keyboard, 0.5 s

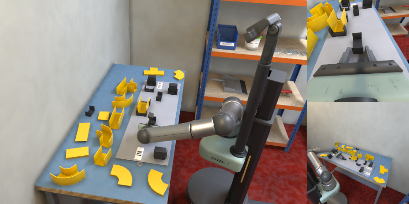R 18 954 1127, 14 45 88, 99 0 -16, 44. Base. Camera 980, 2 58 82, 100 -3 0

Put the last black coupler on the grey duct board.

> a10 r36 w3 k2 q1 l1
